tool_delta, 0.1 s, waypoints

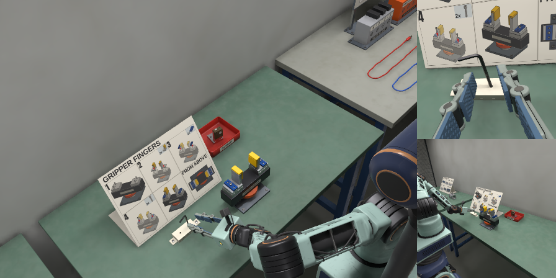R -122 1339 851, -73 43 54, 56 -8 82, 34. Base. Camera 1426, -4 73 68, 100 6 0

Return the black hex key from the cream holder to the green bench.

R501497527500499501484 B500500500
